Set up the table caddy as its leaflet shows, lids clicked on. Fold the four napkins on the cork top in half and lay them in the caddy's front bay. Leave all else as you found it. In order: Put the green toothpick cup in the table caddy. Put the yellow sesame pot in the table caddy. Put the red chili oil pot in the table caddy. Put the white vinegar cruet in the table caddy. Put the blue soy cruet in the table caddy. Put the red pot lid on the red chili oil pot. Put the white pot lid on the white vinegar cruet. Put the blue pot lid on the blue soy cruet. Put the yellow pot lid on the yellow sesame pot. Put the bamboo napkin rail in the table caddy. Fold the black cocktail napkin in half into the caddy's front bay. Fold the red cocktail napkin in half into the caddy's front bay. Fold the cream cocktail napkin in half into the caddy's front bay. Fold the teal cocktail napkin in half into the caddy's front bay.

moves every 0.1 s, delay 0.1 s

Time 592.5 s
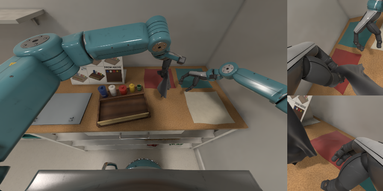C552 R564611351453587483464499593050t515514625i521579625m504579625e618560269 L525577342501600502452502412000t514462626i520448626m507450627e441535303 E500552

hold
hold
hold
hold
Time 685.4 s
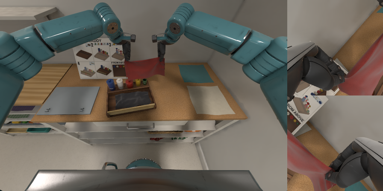C552 R524574370500600500487500599000t515533624i520546624m504543624e582536299 L477574371501600500485500401000t516464624i522454624m506456624e417533300 E500552

B493506500
hold
hold
hold
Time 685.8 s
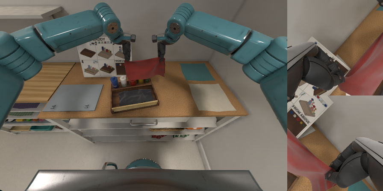C552 R524575370500600500487500599000t515533624i520546624m504543624e582536298 L477575371500600500485500401000t516464624i522454624m506456624e417533299 E500552

hold
hold
hold
hold
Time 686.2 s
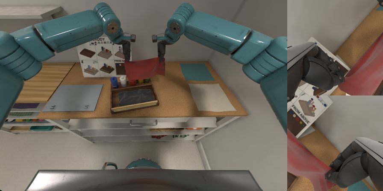C552 R524575370500600500487500599000t515533624i520546624m504543624e582536298 L477574371500600500485500401000t516464624i522454624m506456624e417533300 E500552

hold
hold
hold
hold
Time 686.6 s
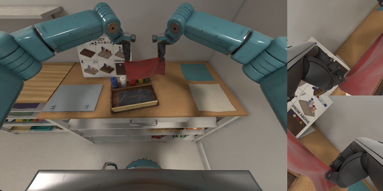C552 R524575370500600500487500599000t515533624i520546624m504543624e582536298 L477575371500600500485500401000t516464624i522454624m506456624e417533299 E500552

hold
hold
hold
hold
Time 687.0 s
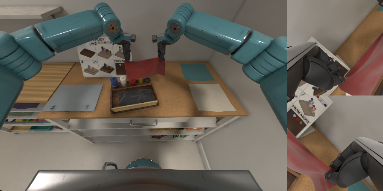C552 R524575370500600500487500599000t515533624i520546624m504543624e582536298 L477575371500600500485500401000t516464624i522454624m506456624e417533299 E500552

hold
hold
hold
hold
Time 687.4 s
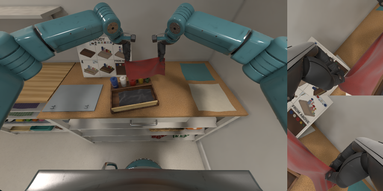C552 R524575370500600500487500599000t515533624i520546624m504543624e582536298 L477575371500600500485500401000t516464624i522454624m506456624e417533299 E500552

hold
hold
R499501497500499500500 L499501497500499500500
R499502494500498500500 L498502494500498500500
R498503490500497500500 L497503489500497500500
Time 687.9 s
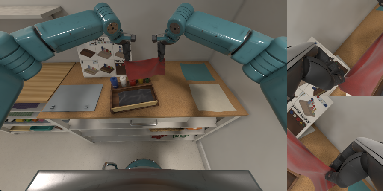C552 R523575370500600500487500599000t515533624i520546624m504543624e582536298 L477575370500600500485500401000t516464624i522454624m506456624e417533299 E500552

R496504487500496500500 L497504485500496500500
R495506483500494500500 L496506481500495500500
R495507480500493500500 L495507477499493500500
R494509476499492500500 L494508474499492500500
